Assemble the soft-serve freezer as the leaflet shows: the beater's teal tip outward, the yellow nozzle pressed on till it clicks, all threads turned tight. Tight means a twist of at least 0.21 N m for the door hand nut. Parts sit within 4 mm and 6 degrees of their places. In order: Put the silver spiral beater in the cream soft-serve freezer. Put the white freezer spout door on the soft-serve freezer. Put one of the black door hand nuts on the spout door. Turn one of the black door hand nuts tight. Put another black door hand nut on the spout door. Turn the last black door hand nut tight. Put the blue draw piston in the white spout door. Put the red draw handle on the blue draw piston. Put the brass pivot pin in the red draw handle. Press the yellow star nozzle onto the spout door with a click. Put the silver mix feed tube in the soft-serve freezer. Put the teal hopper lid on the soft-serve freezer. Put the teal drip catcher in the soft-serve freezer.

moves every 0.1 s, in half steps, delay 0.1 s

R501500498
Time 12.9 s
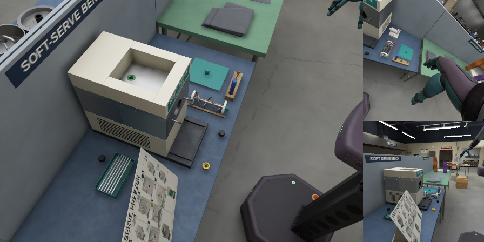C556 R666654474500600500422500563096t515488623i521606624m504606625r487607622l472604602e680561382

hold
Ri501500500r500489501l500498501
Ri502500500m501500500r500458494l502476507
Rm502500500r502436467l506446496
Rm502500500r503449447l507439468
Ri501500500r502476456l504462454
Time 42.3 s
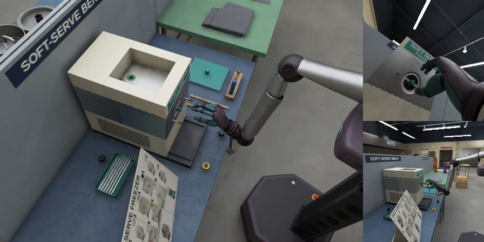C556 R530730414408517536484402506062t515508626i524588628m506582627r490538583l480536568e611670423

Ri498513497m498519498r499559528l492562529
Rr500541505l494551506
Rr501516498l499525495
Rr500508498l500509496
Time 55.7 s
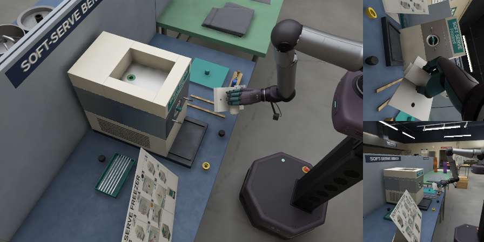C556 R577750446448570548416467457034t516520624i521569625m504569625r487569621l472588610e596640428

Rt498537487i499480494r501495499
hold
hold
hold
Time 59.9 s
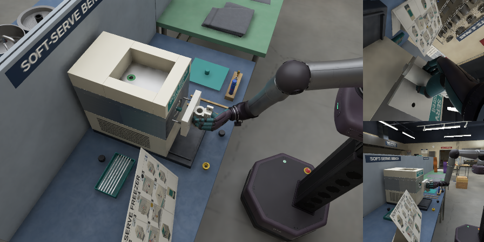C556 R531735412407504536464503407034t515520624i521569625m504569625r489570622l473588609e595646390

R490496506
R490496506
R487496507
R489496508
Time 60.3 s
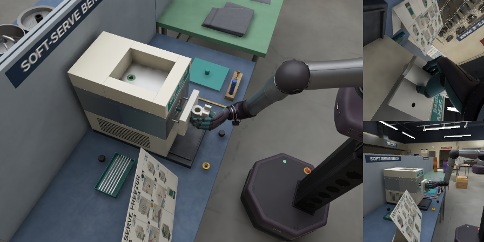C556 R528735413407504536464503407034t515520624i521569625m504569625r489570622l473588609e594647391

R489496508
R490496506
R488496505
R488496505
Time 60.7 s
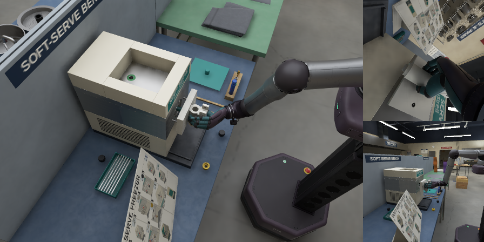C556 R526735414407504536464503407034t515520624i521569625m504569625r489569622l473588609e594647391

R487494507
R483494507
R487496507
R490496506
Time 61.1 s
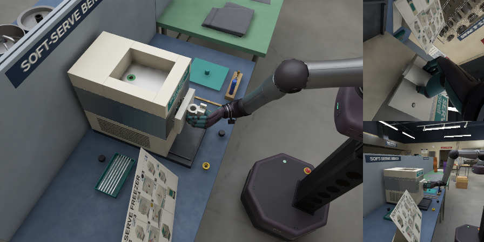C556 R524735415407504536464503407034t515520624i521569625m504569625r489569621l473588609e594647392

R490496506
R490496506
R488496505
R490496506
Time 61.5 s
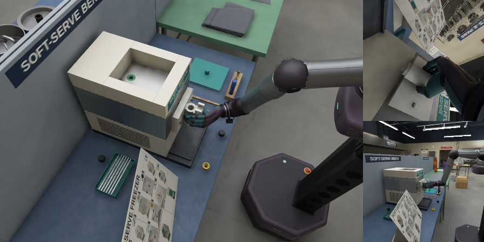C556 R521735416407504536464503407034t515520624i521569625m504569625r489569621l473588609e594648393

R490496506
R492496507
hold
hold
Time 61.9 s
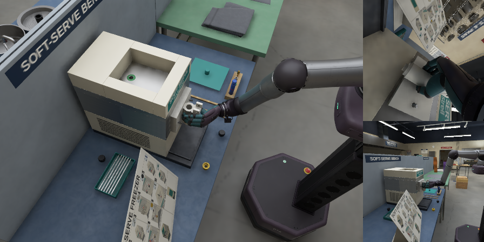C556 R520735417407504536464503407034t515520624i521569625m504569625r489569621l473588609e594648393

hold
Rt500528492i499485496m500492498r500496499
R499496502t500510498i500495499m500497499r500499500
R501496503500502500500t500499500i500501500m500501500r500501500l500501500
R502496501t500497500i500503500m500503500r500503500l500503499
R504498500t499495500i500505500m500505500r500505500l500504499
Rt499485500i500518500m500517500r500516500l499513494
